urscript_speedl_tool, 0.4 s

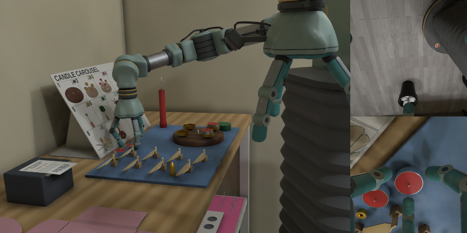R -157 357 1181, 0 100 0, 100 0 -3, 49, tips 0 -32 147, 28 16 147, -28 16 147. L 167 134 522, 0 100 0, -15 0 99, 142, tips 0 82 147, 71 -41 147, -71 -41 147. Base. Camera 389, -1 23 97, 100 4 0

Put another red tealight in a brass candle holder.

speedl(in_tool([0.002, 0.001, 0.001, 0.00, 0.00, 0.00]), a=5) # right
rq_move(168) # right
set_thumb([0.000, 0.000, 0.000]) # right
set_index([0.000, 0.000, 0.000]) # right
set_middle([0.000, 0.000, 0.000]) # right
speedl(in_tool([0.000, 0.000, 0.000, 0.00, 0.00, 0.00]), a=5) # left
rq_move(0) # left
set_thumb([0.000, 0.000, 0.000]) # left
set_index([0.000, 0.000, 0.000]) # left
set_middle([0.000, 0.000, 0.000]) # left
set_base([0.000, 0.000, 0.000])
